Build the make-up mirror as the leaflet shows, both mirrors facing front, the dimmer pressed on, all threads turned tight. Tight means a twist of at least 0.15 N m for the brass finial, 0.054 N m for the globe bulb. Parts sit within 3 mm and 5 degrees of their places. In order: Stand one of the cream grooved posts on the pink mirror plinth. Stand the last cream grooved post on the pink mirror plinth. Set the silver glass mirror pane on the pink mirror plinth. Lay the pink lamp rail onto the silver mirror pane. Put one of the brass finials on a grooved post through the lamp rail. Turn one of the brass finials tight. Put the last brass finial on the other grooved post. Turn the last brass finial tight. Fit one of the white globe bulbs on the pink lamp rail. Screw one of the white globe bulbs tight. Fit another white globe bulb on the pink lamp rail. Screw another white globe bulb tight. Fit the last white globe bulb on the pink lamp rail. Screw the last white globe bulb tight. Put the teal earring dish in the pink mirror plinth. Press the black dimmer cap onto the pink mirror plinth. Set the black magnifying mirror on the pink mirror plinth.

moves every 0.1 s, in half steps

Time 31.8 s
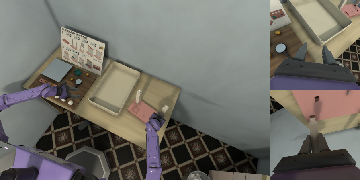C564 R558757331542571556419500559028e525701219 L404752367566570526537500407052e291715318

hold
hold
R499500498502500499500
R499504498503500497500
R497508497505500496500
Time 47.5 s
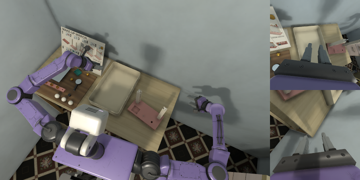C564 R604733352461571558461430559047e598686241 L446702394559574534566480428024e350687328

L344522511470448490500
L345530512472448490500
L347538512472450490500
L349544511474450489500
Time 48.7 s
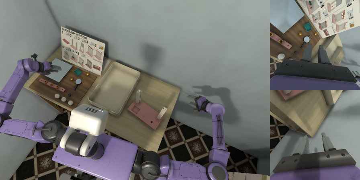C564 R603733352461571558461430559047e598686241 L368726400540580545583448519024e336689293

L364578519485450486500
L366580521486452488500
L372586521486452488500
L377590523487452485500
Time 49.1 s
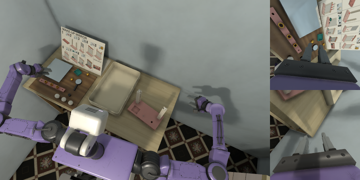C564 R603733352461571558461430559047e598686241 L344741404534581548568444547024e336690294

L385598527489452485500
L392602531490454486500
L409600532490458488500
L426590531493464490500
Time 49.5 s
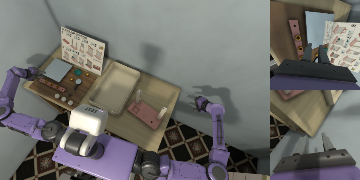C564 R603733352461571558461430559047e598686241 L327756408529582550549442565024e338692305

L449568526496472493500
L469548520497482497500
L487526512499490498500
hold
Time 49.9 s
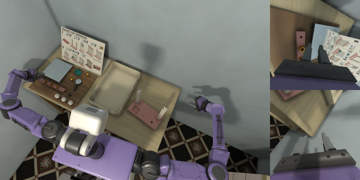C564 R603733352461571558461430559047e598686241 L318768412524582552535443574024e342694315

hold
hold
hold
hold
L504512505
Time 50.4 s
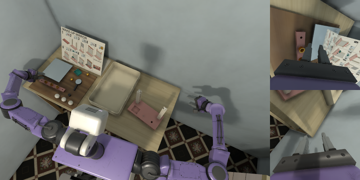C564 R603733352461571558461430559047e598686241 L318769413524582552534442574024e342694315

L505524511
L509540516
L510548520498500501500
L510548520
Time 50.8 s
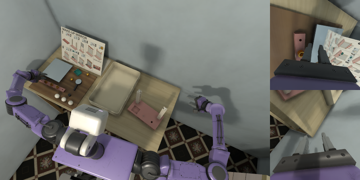C564 R603733352461571558461430559047e598686241 L319775415524582552534443575024e345696320

L510540518
L506528513
L505520511
L505510511
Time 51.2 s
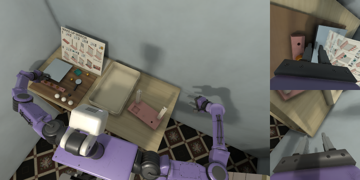C564 R603733352461571558461430559047e598686241 L320781418524582552534443575024e349700325

L505504511
L504500511502500499500
L505498509504500499500
L504496507509502495500
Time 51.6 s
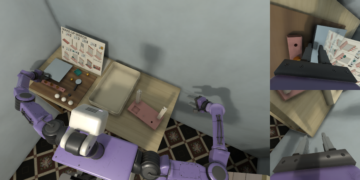C564 R603733352461571558461430559047e598686241 L321781419524582552534442574025e350701327

L504492507515500493500
L502490506520500492500e485512479
L502488506522500491500e486512475
L501488504524500488500e489516478
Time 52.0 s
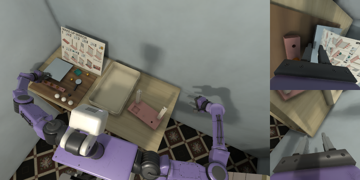C564 R603733352461571558461430559047e598686241 L321779421528574562531432567025e349703324

L502488506524500488500e494514481
L504490507524500488500e495518485
L504490507524500488500e498522486
L504490505524500488500e498528486
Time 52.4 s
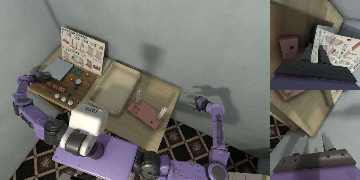C564 R603733352461571558461430559047e598686241 L322778422533562571526421556025e348706322

L503492503524500488500e502532485
L501492504520500492500e503530489
L501492502517500493500e504524492
L501494502
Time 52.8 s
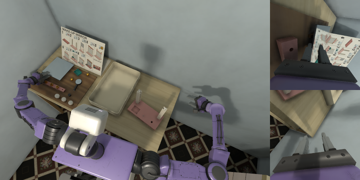C564 R603733352461571558461430559047e598686241 L322776422536551578522414546025e348711320

hold
hold
L500498500500500500475
hold
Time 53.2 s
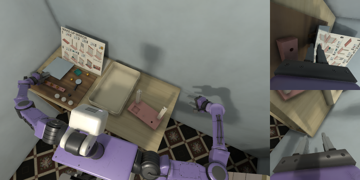C564 R603733352461571558461430559047e598686241 L322777422536551578522414546013e348712319

hold
hold
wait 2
L500496500
L500490500
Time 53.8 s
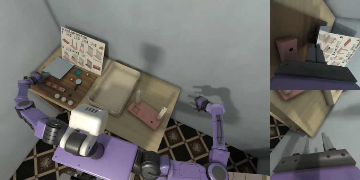C564 R603733352461571558461430559047e598686241 L322776422537550578521413545006e348712319

L499478498500500500500
L499468498
L499452496
L499440496496500501500
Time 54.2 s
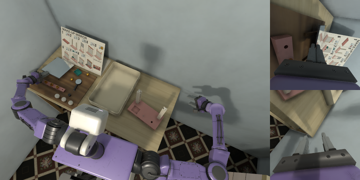C564 R603733352461571558461430559047e598686241 L322771423537550579521413545005e345708317

L499428498494500502500
L500422500489500505500
L502422499483500507500
L502422499478500509500
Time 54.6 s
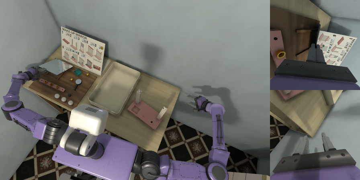C564 R603733352461571558461430559047e598686241 L322759423535556575523417551005e342697313

L502426499471502513500
L502430499467502514500
L500438500462500518500
L498446501460500519500
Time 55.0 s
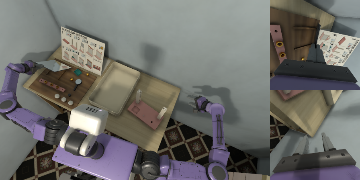C564 R603733352461571558461430559047e598686241 L323748423531570565530428563005e341693313

L497454503460498521500
L497460503460498521500
L499466504460498521500
L501470504460500519500
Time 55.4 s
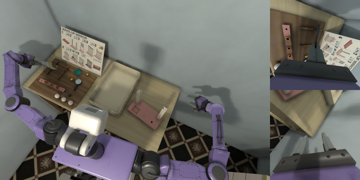C564 R603733352461571558461430559047e598686241 L322740423519588543537453580005e347696323

L506474505464500518500
L506476506469502516500
L506480505476502512500
L504484501484502509500e580452569
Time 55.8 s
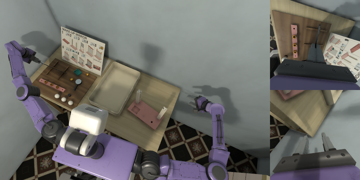C564 R603733353461571558461430559047e598686241 L322736424512596525540473588005e360690339

L506490498e552468540
L503494497497502503500e524484518
L501498497e508494506
Le501498504
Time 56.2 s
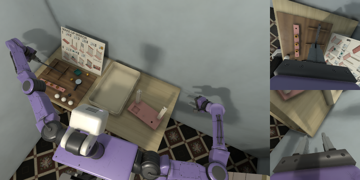C564 R603733352461571558461430559047e598686241 L323735424509597521541477589005e366686344

hold
hold
L502500499e492504496
L502504499500500500510e490508495
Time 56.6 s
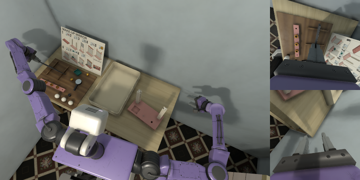C564 R603733352461571558461430559047e598686241 L323735424509597521541477588005e366686344

L502506499500500500508e497504499
L502506499498500501500e508500504
L504504501e508496506
Le506498505
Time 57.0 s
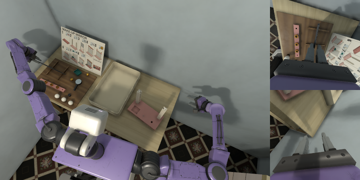C564 R603733352461571558461430559047e598686241 L323735423509597520541478589013e366687344

hold
hold
hold
hold
hold
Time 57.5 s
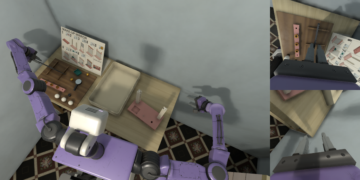C564 R603733352461571558461430559047e598686241 L323736424509598520541478589013e367686344

L503504501502500499500e471520482
Re502502499 L506506498504500499500e448538460
L509510495506500498500
L514510491507500496500
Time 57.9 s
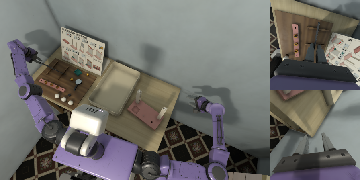C564 R603733352461571558461430559047e598687241 L324737423510597522541476588013e360692339

L520510490509500495500
L524508488509500495500
L522504489507500496500
L519504492507500496500
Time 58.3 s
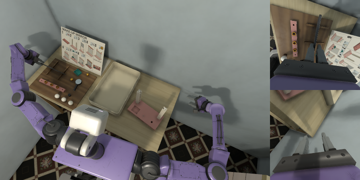C564 R603733352461571558461430559047e598687241 L328738422512596526540471587013e351696329

L511502495
hold
hold
L500500500500500500487
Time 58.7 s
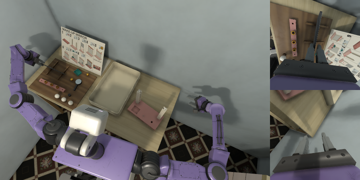C564 R603733352461571558461430559047e598687241 L329738421513595528540469586008e349696327

hold
L500500500
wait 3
R494498500501498502500 L502494499
R484494501503496503494 L502484499e499488503
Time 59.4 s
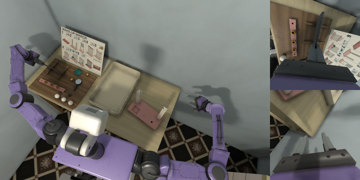C564 R603733352461571558461430559047e598687241 L329738421513595528539469587005e349696327

R470488503504492507500 L503466497499500498500e498480501
R458482505507488510495 L506448492499498496500e497476497
R443476505509484514500 L518430478497494490500e489476485
R428470505510480518495 L534418462495488485500
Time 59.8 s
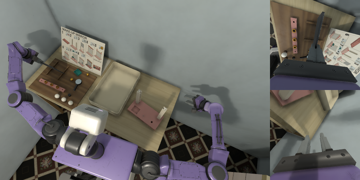C564 R596731353453567558461425554036e598686241 L330731420514595526538470588005e349693326

R416464507512478519500 L558416442490482476500
R406460508513476521500 L578420428486474467500
R400458508515476521500 L600428419481468458500
R398458509515476522500 L616436416475464453500
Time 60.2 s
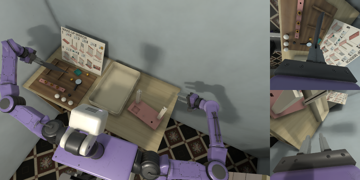C564 R580724355438556555464417543031e598685243 L342718409528594522520472594005e343689317

R400458508515478522500 L629446416471464453500
R400456510515478522500 L636452420464464452500
R400456510515480521500 L642460425460464452500
R400458510515480521500 L643464428456464451500
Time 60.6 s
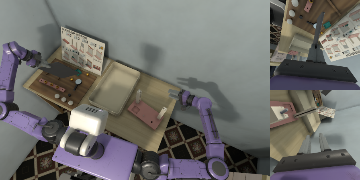C564 R565717357426544551469410532031e598683246 L362711396547587514496486599005e339687308

R400460510515480521500 L647468434451464450500
R399460510515480521500 L648470437447466451500
R400462510515482521500 L651472441442468453500
R400462510515484521500 L652476444438472456500
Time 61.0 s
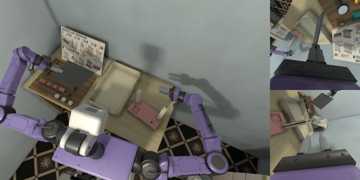C564 R544709359415528543478404519031e598681252 L391705384571570502473525593005e338687303

R401462512515484521500 L654476450434476456500
R401464512514484519500 L654478457430478457500
R402468514514484519500 L654480463424482459500
R402470514512486517500e491504553 L654480471421486460500
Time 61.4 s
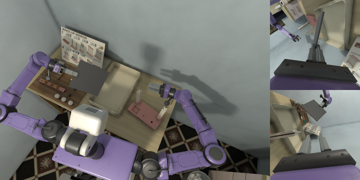C564 R529704361409516538487401511031e597679261 L415702377586551490472561574005e339688306

R408472514511488515500 L654480484417492461500
R418476513510490514500 L647480496415496463500
R432480511510492512500e493504531 L629482510418500467500e544532587
R444486509507494510500e489506539 L607484521428502472500e546536580
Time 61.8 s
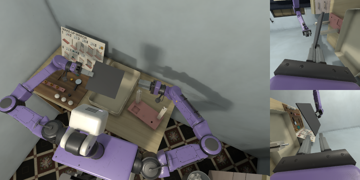C564 R513699363405505531495400503031e595680270 L441699375595522477487593534005e344691319

R458490507504496507500 L577486524445502477500
R470492505504496505500 L551488524462502485500
L526494515478502490500
hold
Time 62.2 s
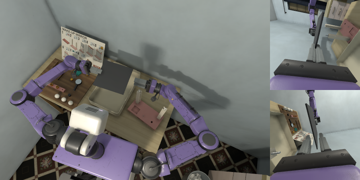C564 R506697365404500528500400500031e594680275 L455697379596502471498600502005e351696328

hold
R499500498
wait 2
L500496500
hold
L499494498
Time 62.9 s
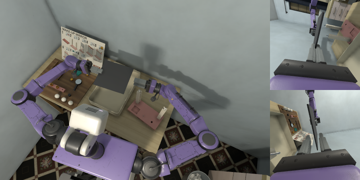C564 R506697365404500528500400500031e593681275 L455697380596501471499600501005e351696329

L499494498
hold
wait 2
R493498498
R486498496500502500500
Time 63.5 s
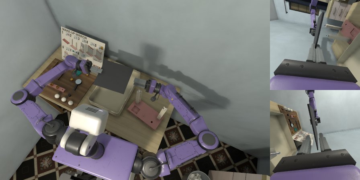C564 R505697365404500528500400500031e593681275 L455697379596501471499600501005e351696329

R475498493
R467500494501504502500
R456500495
R454500500503502501500
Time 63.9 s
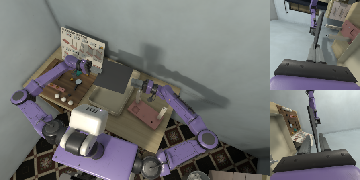C564 R500697364405499530501400500031e593681276 L455697379596501471499600501005e351696329

R456498505
R461500508
R471500509
R481500506
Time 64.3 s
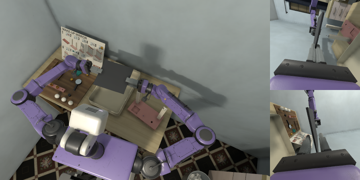C564 R493697365405499530501400499031e591681280 L455697379596501471499600501005e351696329

R490498503
hold
hold
R499500498500500500470
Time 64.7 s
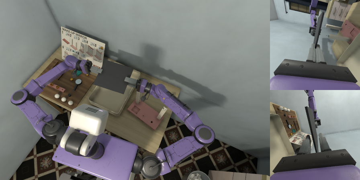C564 R491697366405499530501400499031e591681281 L455697379596501471499600501005e351696329

hold
hold
hold
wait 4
R501498497
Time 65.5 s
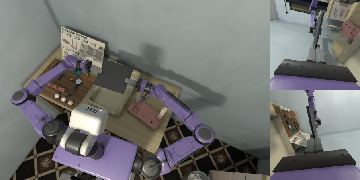C564 R491697366405499530501400499005e591681281 L455697379596500471500600501005e351696329

hold
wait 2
L500500500499500498524
hold
hold
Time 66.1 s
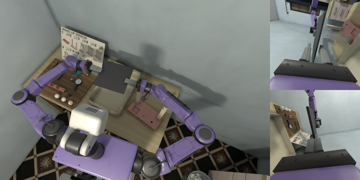C564 R492698366405500530500400499005e591681281 L455697379596500471500600501029e351696329

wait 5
R499496498 L499500498
hold
hold
R502496506508500498500 L492500500
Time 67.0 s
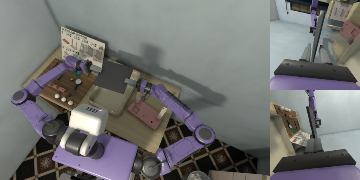C564 R492697366405500530500400499005e591680281 L455697379596499471501600500029e351696329

R505494515518500490500 L482500503
R508492527535498477500 L463500509
R511488534548496466500 L450498513503498501500
R516484537564492455500 L441494512513498500500
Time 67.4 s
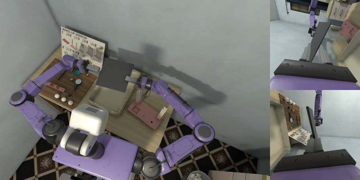C564 R493697370405510529483404478005e589677283 L448697381596500472500600501029e350696327

R522482537574488448500 L444488507525498499500
R527478532582482445500 L458480498545498497500
R529476527583478443500 L474474489561496496500
R531476518583472443500 L492470481578496495500
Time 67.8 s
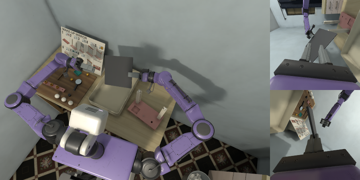C564 R497694376408527528461430439005e585670286 L441694381596504474502597523029e347694323

R533474511581468444500 L504470478589498496500
R533474505577462445500 L509468476595500496500
R535474504575458445500 L512472479597502497500
R534474500573452446500 L513474481598504499500
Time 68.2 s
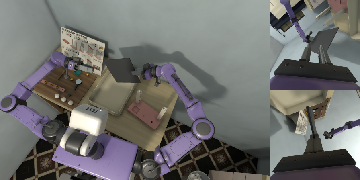C564 R504690377417550525466490407005e583664286 L443689377597516481504564576029e344691319

R535474498571448447500 L514476483599506501500
R536474493568444448500 L516476483597510501500
R536474489564440449500 L516478483595512504500
R538474486560436450500 L518480484596514506500
